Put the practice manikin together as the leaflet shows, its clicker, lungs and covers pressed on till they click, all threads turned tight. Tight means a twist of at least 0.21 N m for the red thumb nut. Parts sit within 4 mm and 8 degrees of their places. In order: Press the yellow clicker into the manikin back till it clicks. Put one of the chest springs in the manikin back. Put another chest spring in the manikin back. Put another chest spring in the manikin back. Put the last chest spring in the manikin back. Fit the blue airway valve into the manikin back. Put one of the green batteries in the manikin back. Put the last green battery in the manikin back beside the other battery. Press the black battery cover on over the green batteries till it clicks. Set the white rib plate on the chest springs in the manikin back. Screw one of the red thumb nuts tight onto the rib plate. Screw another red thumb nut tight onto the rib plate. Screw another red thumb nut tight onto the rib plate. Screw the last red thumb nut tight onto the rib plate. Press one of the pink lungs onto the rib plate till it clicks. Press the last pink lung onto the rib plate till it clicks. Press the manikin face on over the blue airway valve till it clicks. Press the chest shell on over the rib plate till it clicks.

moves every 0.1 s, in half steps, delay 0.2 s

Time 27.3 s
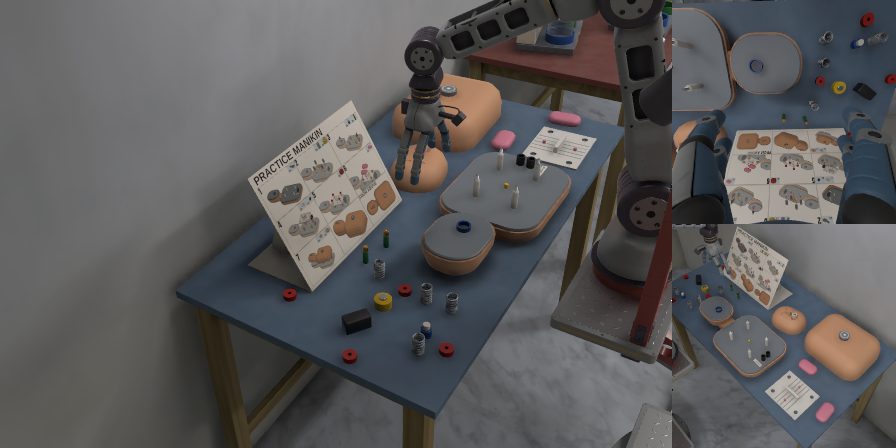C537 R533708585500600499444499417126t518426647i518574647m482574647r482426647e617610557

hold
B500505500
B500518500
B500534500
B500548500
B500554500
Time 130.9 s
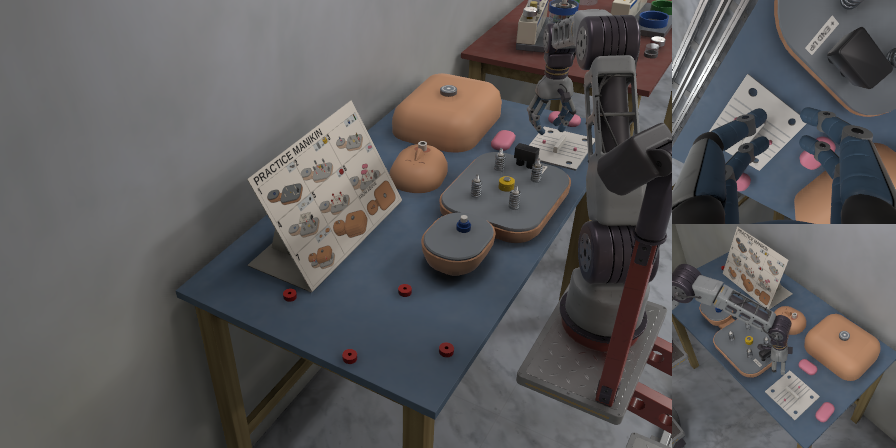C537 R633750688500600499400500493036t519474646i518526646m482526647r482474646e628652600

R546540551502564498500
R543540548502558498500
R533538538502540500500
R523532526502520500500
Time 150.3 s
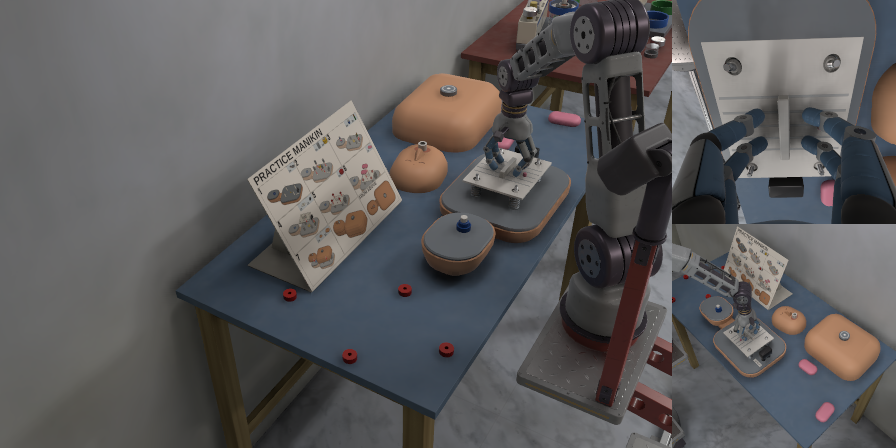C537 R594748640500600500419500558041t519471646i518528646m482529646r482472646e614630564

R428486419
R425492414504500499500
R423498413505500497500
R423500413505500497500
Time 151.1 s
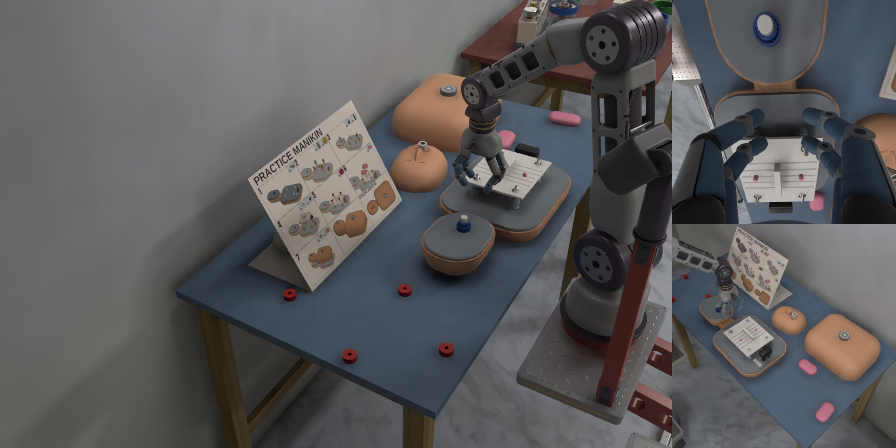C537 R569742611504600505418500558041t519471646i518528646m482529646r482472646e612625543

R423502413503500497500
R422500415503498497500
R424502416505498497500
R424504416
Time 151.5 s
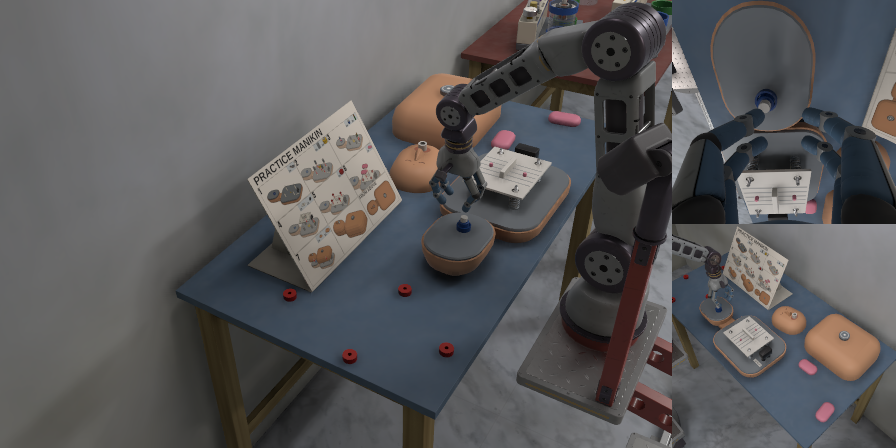C537 R553742593506599509418500557041t519471646i518528646m482529646r482472646e610625538

R424514416502500498500
R426524418505500497500
R431544423505500497500
R439562431502500498500
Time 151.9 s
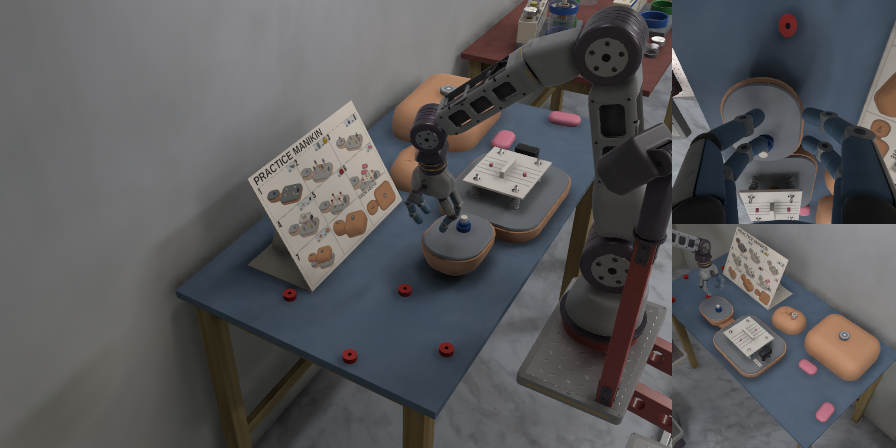C537 R538743576508599512418500557041t519471646i518528646m482529646r482472646e603626536

R453580451502498498500
R470588467
R485576482
R493554492500500500500
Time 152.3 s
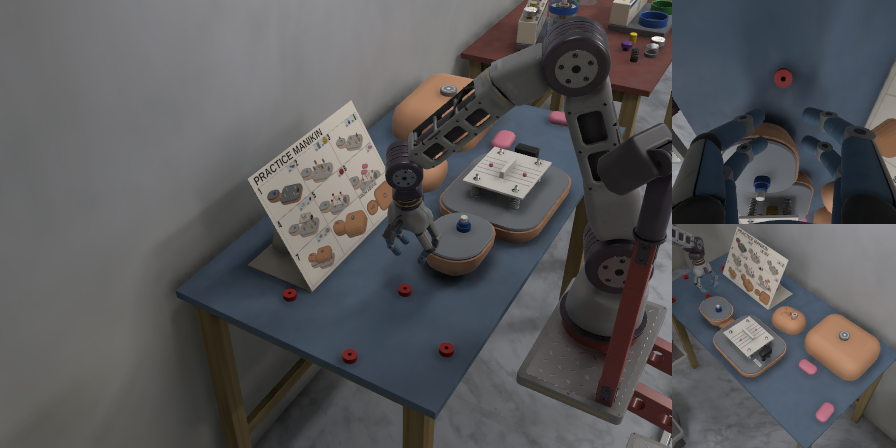C537 R525754562511598516418500557041t519471646i518528646m482529646r482472646e588630535

R498528500
hold
hold
hold
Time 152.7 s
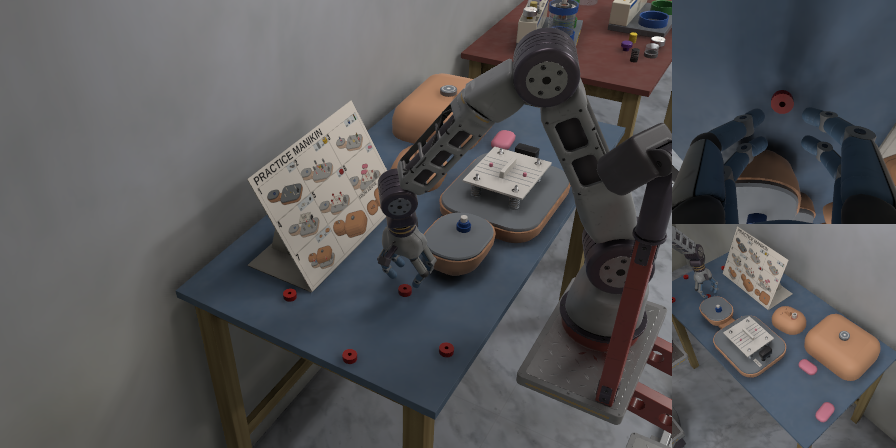C537 R523767560512598517417500556041t519471646i518528646m482529646r482472646e578634536

hold
R500516498
R501530496
R501534496
R502524498
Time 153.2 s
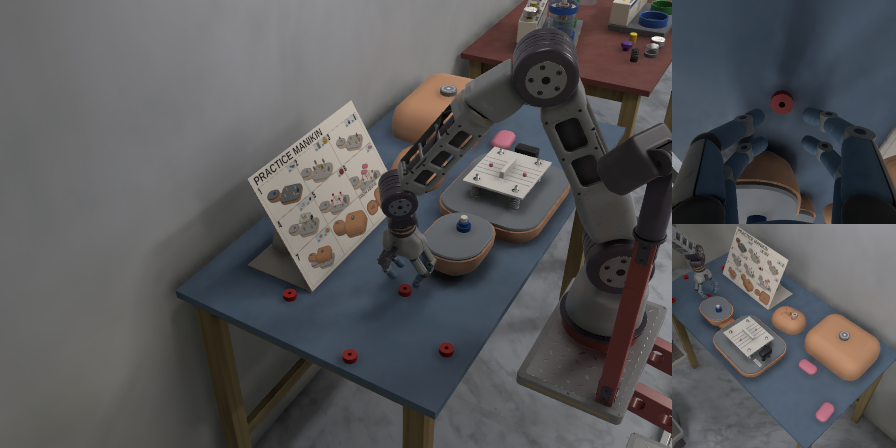C537 R524767560511598517417500556041t519471646i518528646m482529646r482472646e578634536

R500514500
R500506500
hold
hold
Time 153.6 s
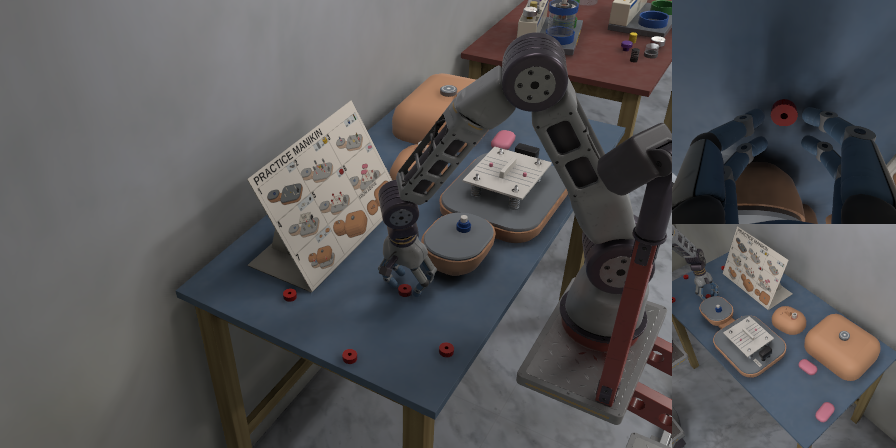C537 R524773560512598517417500556041t519471646i518528646m482529646r482472646e574636537

hold
R498502500t500503500i500497500m500498500r500503500
Rt500506500i500494500m500494500r500506500
R498502500t500509500i500491500m500491500r500510500
Rt500511500i500489500m500489500r500511500
Rt500502500i500497500m500498500r500503500
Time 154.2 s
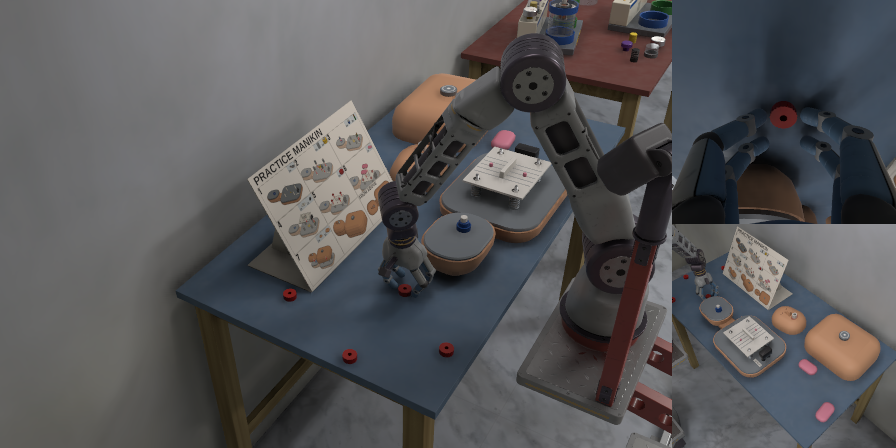C537 R524773560512598517417500556034t519475646i518525646m482526646r482475646e574636537

Rt500508497i500487496m500489496r500511496
Rt500516493i500475489m500479491r500521490
Rt500522490i500469485m500472487r500527486
Rm500480490r500520490
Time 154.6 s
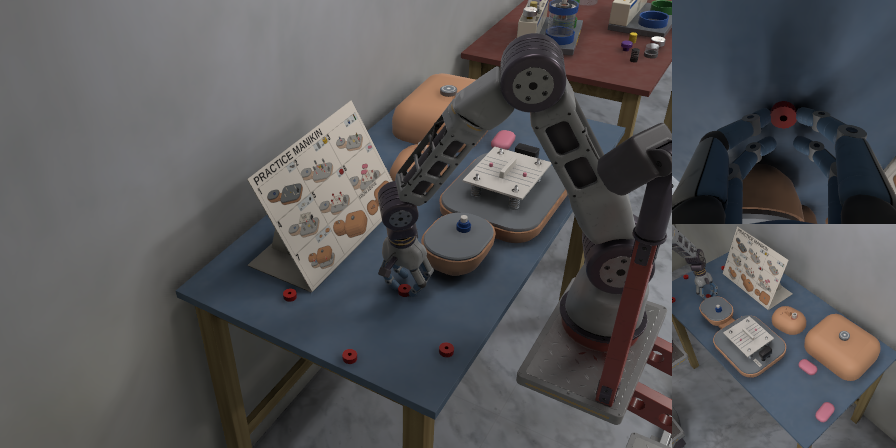C537 R524773559511598517417500556025t519480646i518520646m482516644r482485645e574636537

R500498500t500524490i500468485m500484492r500516492
R500492500
R500482500t500523490
R500462500
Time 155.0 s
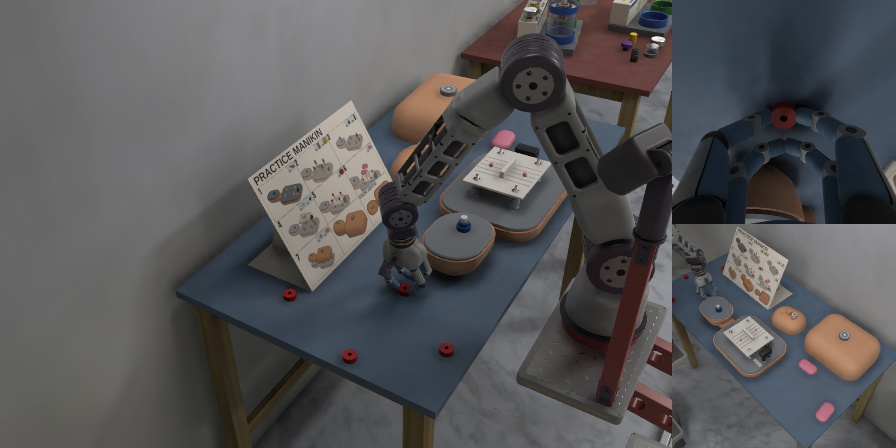C537 R524773559512598517417500556023t519481646i518520646m482506641r482495641e574636537

R502442502500498500500
R510420512500488500500
R519410527500476500500
R527416543500458500500
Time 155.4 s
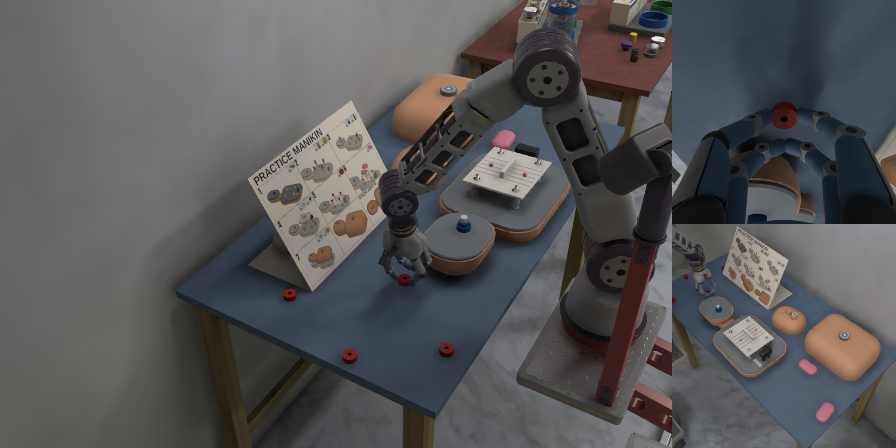C537 R524764560511598517417500555023t519481646i518520646m482506641r482495641e579634536

R536436553500444500500
R542454562500436498500
R545466567502434498500
R546478571502434498500
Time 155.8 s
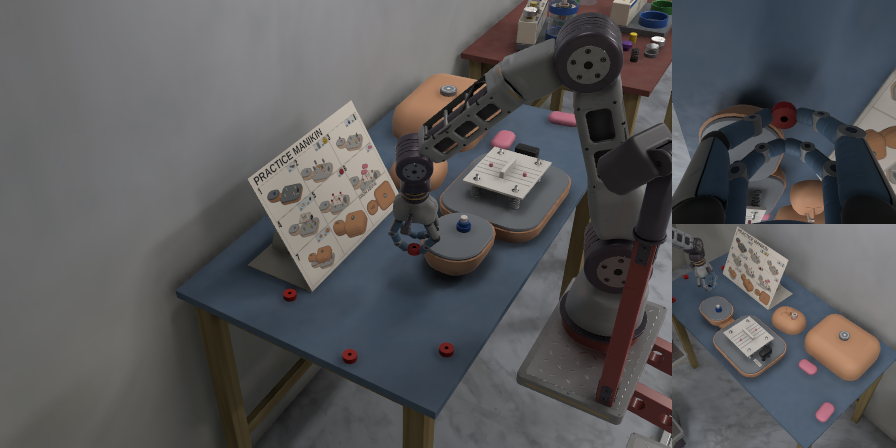C537 R529749569505598519404500527023t519481646i518520646m482506641r482495641e595627535

R548484572502434498500
R547490574500434498500
R547492574500432498500
R547494576502432498500
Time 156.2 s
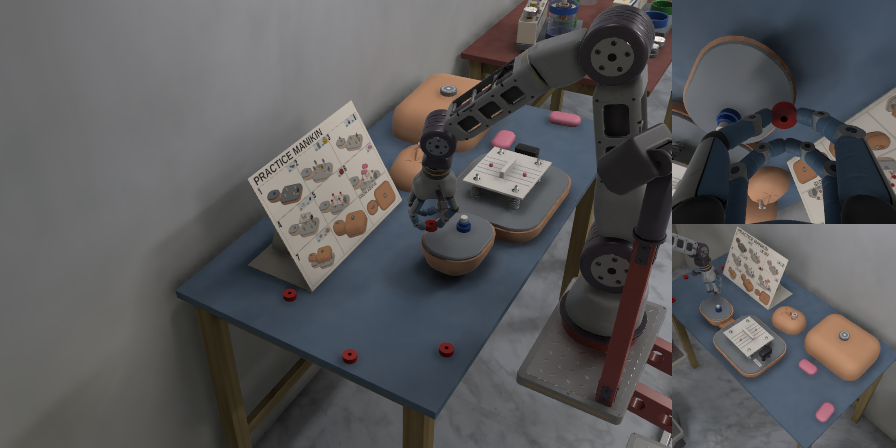C537 R539744584496598519402500481023t519481646i518520646m482506641r482495641e607625535

R547492574502434498500
R547492574502434498500
R547494574500434498500
R549494576500432498500
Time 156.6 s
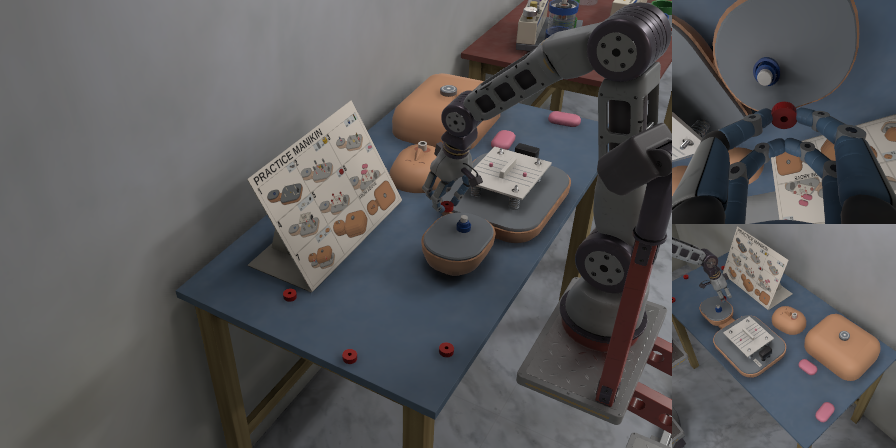C537 R548743599487598516421499439023t519481646i518520646m482506641r482495641e612624537

R547494576500432498500
R547494576502432498500
R547498576502434498500
R548500578500442498500
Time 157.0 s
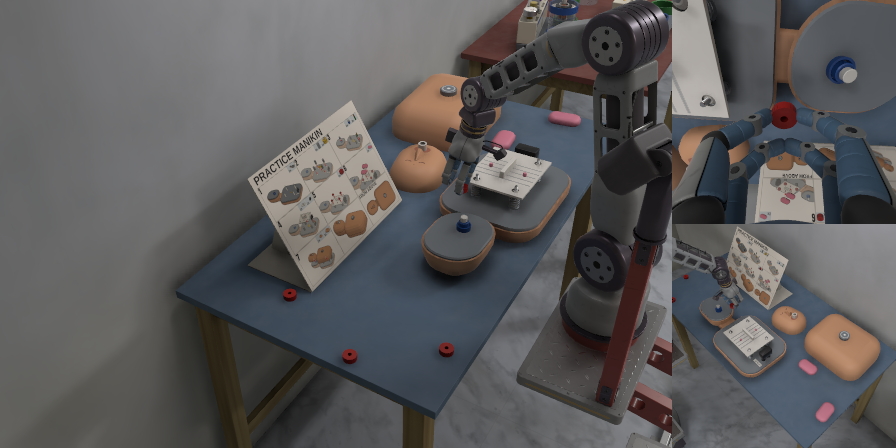C537 R557742614482598508457499410023t519481646i518520646m482506641r482495641e612625543

R547504576500452498500
R536510559500468498500
R524514538
R510510519502496500500
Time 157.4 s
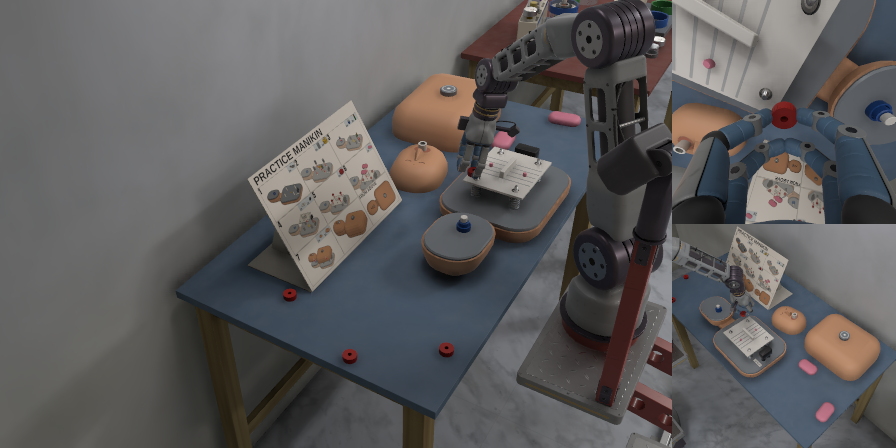C537 R567742629480598501494499400023t519481646i518520646m482506641r482495641e611628554

hold
R500500500
hold
R500500500
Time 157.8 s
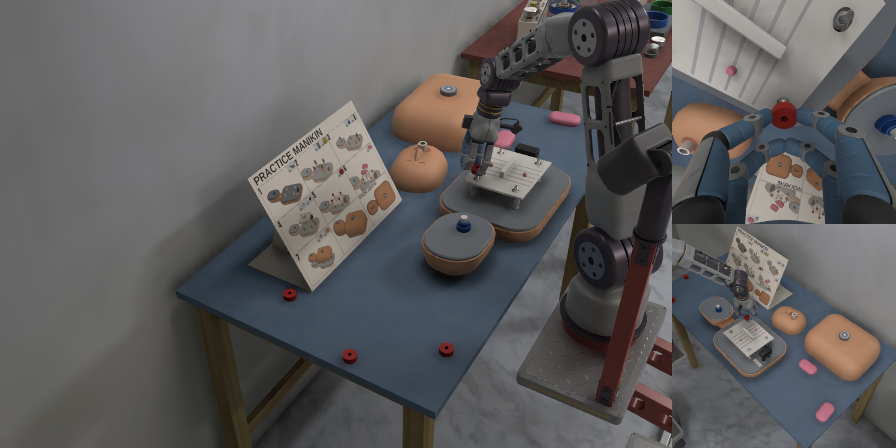C537 R569744633480598501497500400023t519481646i518520646m482506641r482495641e611629559

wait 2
R500504500
R502508500
R502514500
R502518500
hold
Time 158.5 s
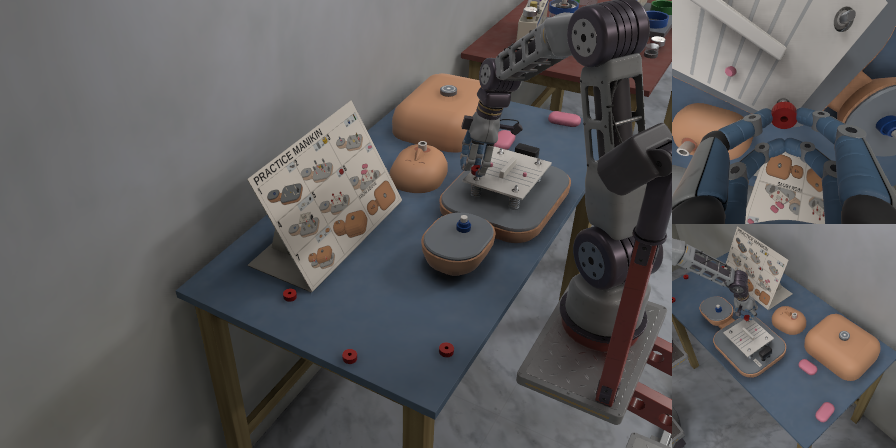C537 R569744633480598501497500400023t519481646i518520646m482506641r482495641e611629559

hold
R500500500
hold
hold
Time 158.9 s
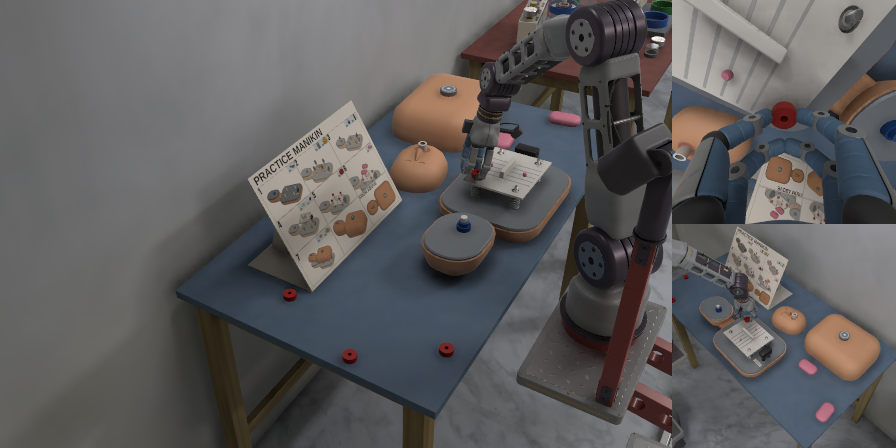C537 R570747633480598501497500400023t519481646i518520646m482506641r482495641e610629560

R500504500
R500508500
R500508500
R500506500500504500500
R500504502500522500500
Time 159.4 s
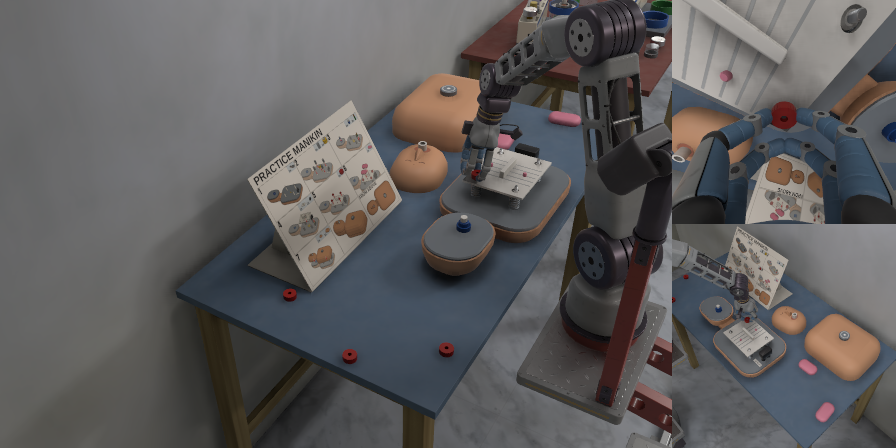C537 R570748633480598501497500400023t519481646i518520646m482506641r482495641e610630561

R501504504500544500500
R502504509500572500500
R504504509500594502500
R506504510500602502500
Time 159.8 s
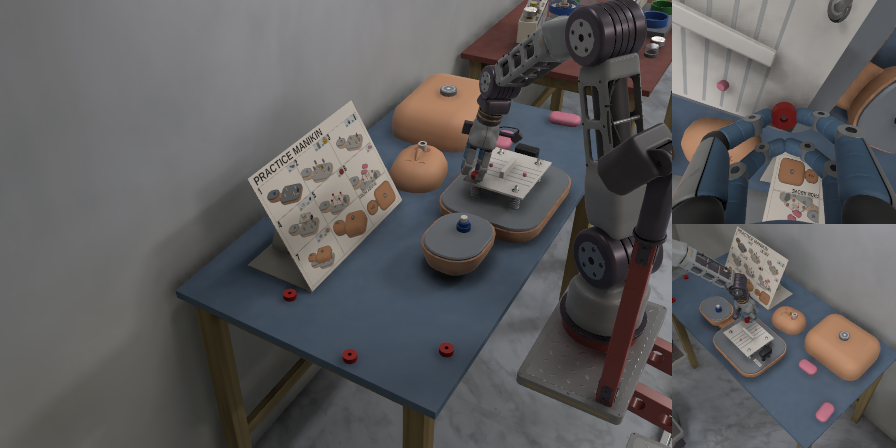C537 R570748634481598505477500403023t519481646i518520646m482506641r482495641e610629560

R508504510500602502500
R508504508500598500500
R509502506500598500500
R511502505502598500500
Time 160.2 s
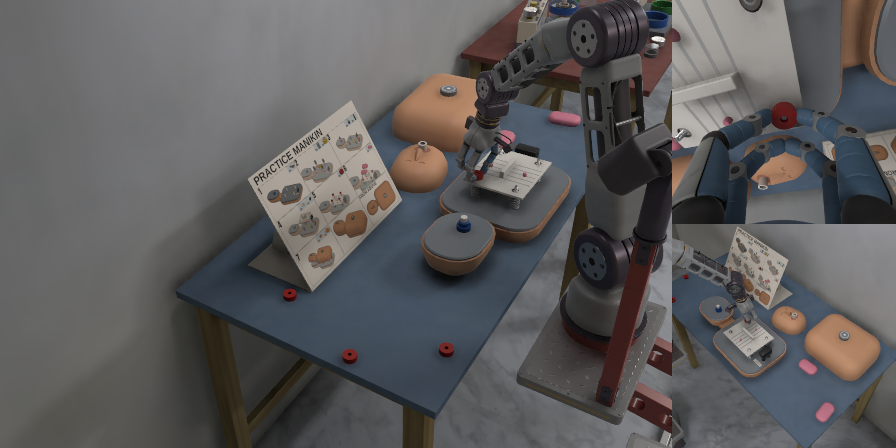C537 R571748636488598516420500440022t519481646i518520646m482506641r482495641e610629557

R512504503502600500500
R512504501502600500500
R513502499500604500500
R513502497500610500500
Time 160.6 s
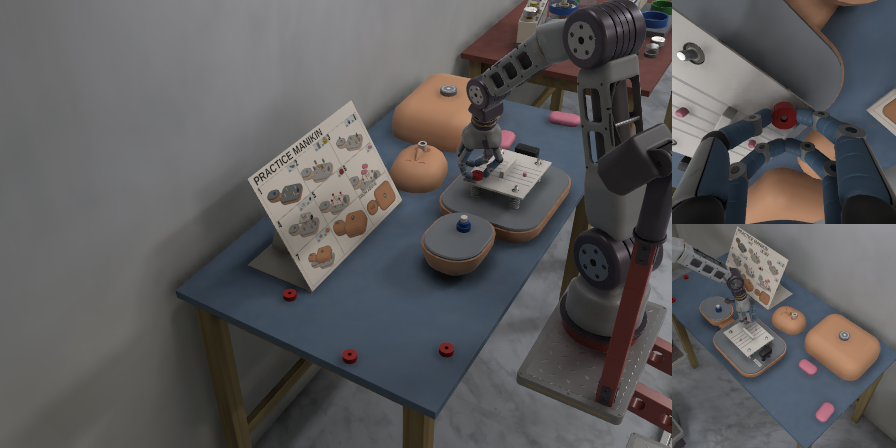C537 R574748637501598520400500504022t519481646i518520646m482506641r482495641e608629557

R513504495500616500500
R512502492502618500500
R510502490502620500500
R507502487500622500500
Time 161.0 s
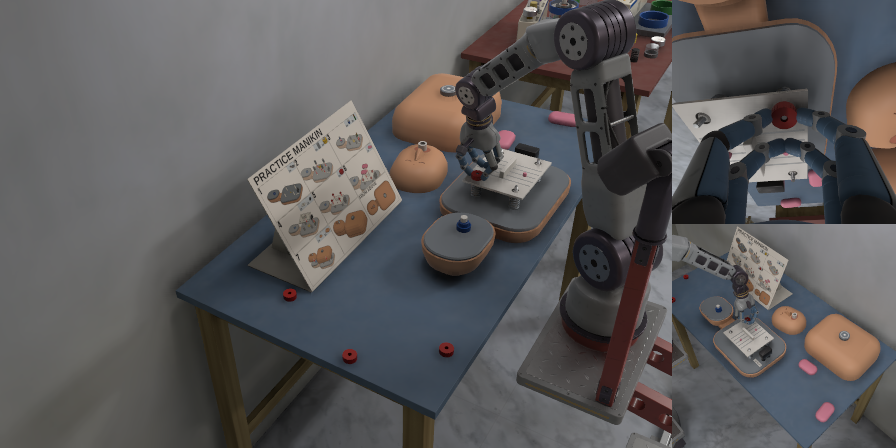C537 R576748635514598513431500572023t519481646i518520646m482506641r482495641e605630559

R505504487500624500500
R501504486500624500500
R499502487500624500500
R497504487500622500500
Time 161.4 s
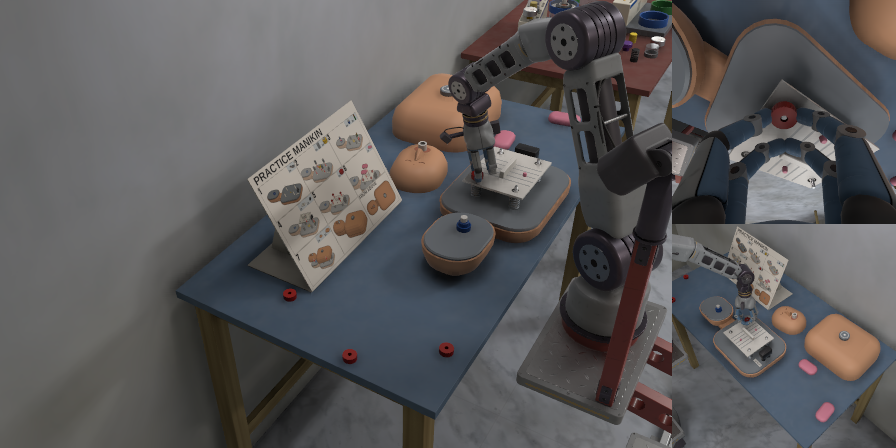C537 R577748632520598498508500600023t519481646i518520646m482506641r482495641e603632564

R494504489500622500500
R492502490500622500500
R489504494500624500500
R489504495500624502500
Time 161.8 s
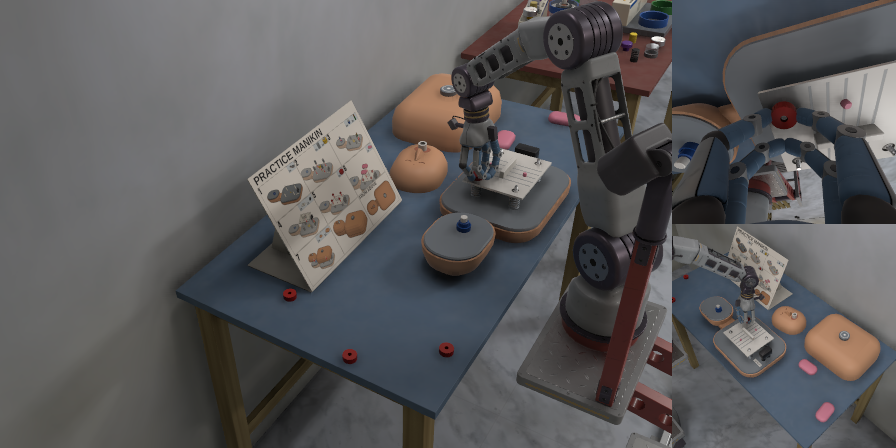C537 R576748630512598484580500560023t519481646i518520646m482506641r482495641e603634568

R488504497500624502500
R487502501500622502500
R489502504498622500500
R490504506498622502500
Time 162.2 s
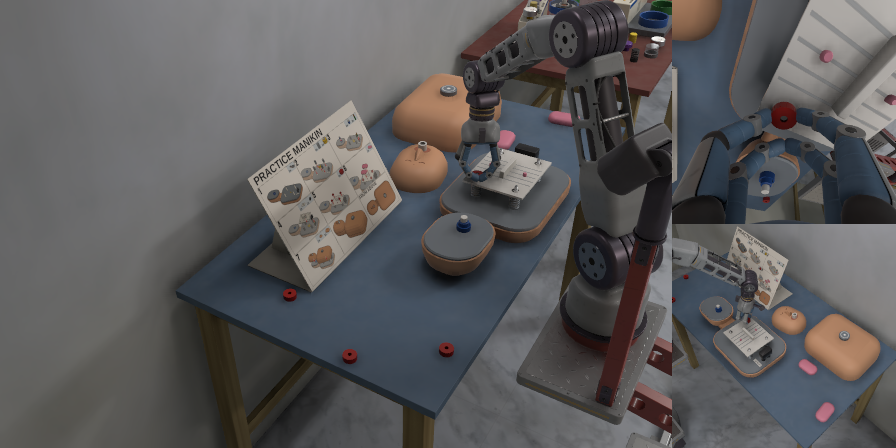C537 R572748629495598481598501479022t519481646i518520646m482506641r482495641e606633568

R492504508500614502500
R494502507500588500500
R497504503500556500500
R498504502500528502500
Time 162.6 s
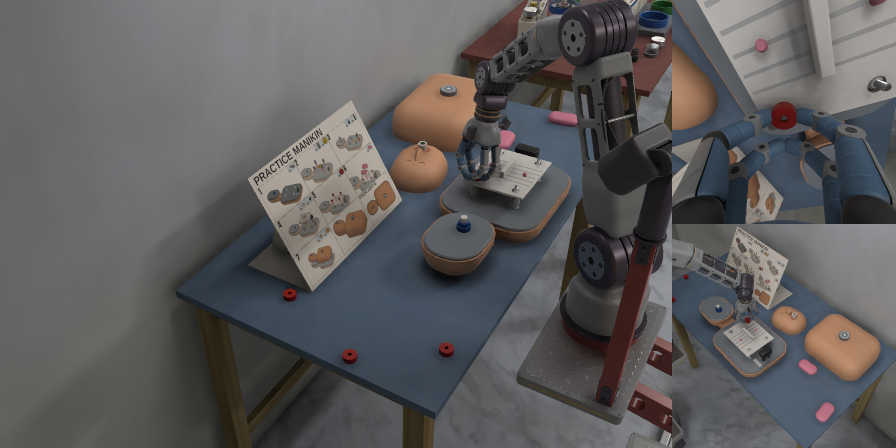C537 R570748631483598490553500415022t519481646i518520646m482506641r482495641e608632565

hold
hold
R500504498500498500500t500520492i500470487m500485493r500514493
R500504498500496500500t500509497i500486495m500493497r500507497
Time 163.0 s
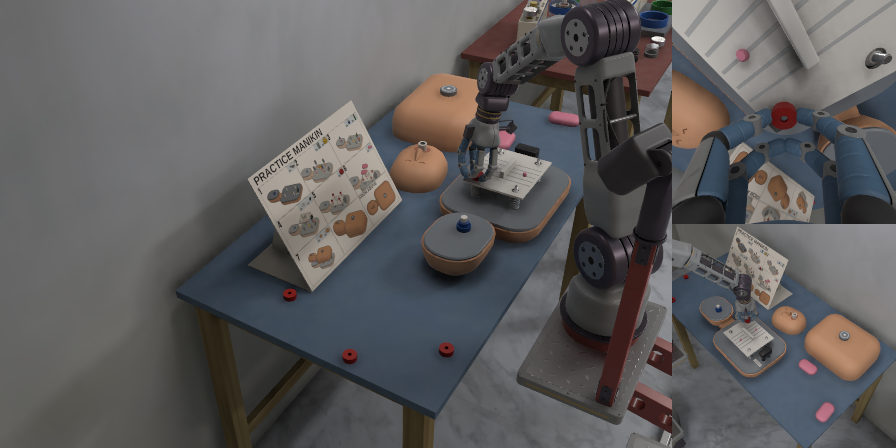C537 R570748632481598493537500407022t519481646i518520646m482506641r482495641e609631564

R500504498500494500500t500499500i500500501m500499500r500501500
R500504498498492500500i500501500m500501500r500500499
R500504498498484500500r500499500
R501502496500466500500t500500499i500501499m500501499
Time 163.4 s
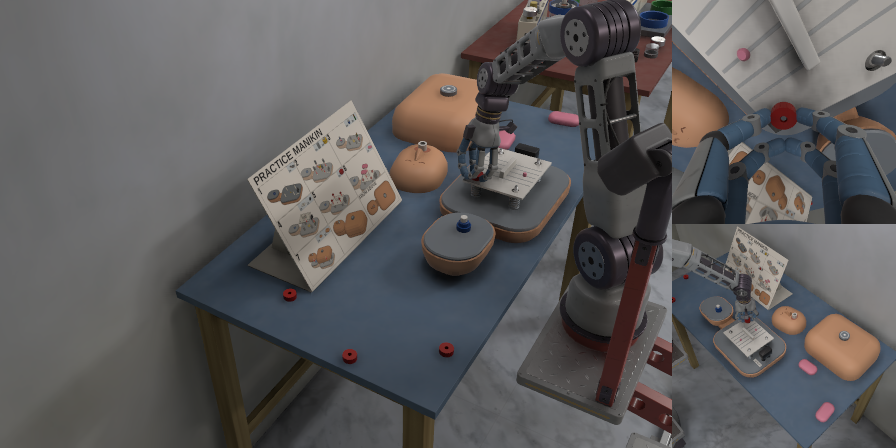C537 R570748632481598493539500408025t519479646i518521646m482507642r482494642e609631564

R504500493500432500500t500499500i500501500m500501500r500499500
R508498492500400500500t500495500i500505500m500507501r500493501
R512496492500382498500t500493500i500506500m500513503r500486503
R514494493500378498500i500505500m500515504r500484504
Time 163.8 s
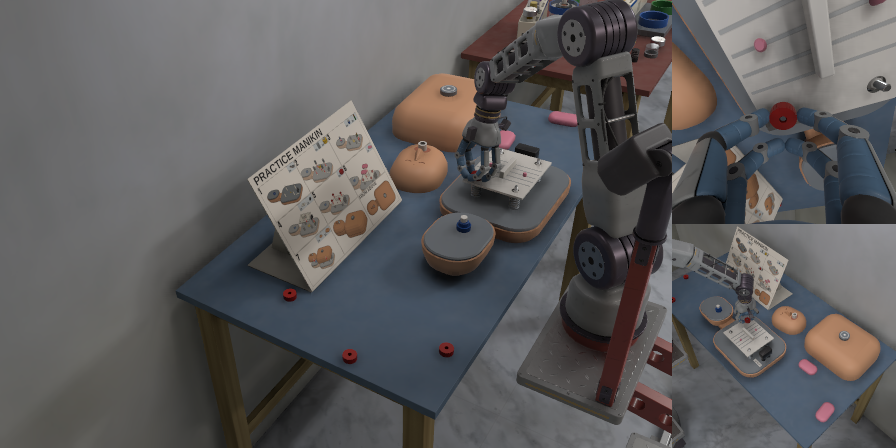C537 R571749630485598487567500426029t519478646i518522646m482509642r482493642e608632565

R513496497498378498500t500498500i500501500m500512503r500487503
R514498501498378500500t500502500m500507502r500492502
R514500503500376500500m500504501
R513500505500378500500r500497501
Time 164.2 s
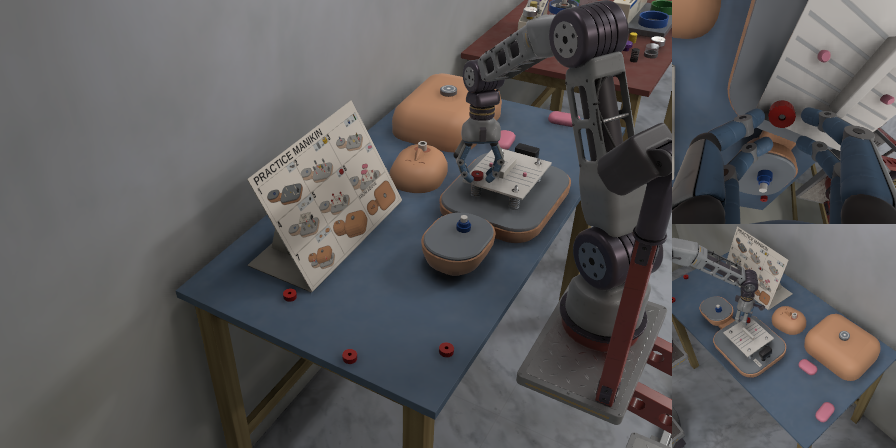C537 R574748629501598480600500502039t519472646i518527646m482523646r482477645e606633568

R510500508500378498500
R508498512500378498500
R506498511500378500500
R503500513498378500500
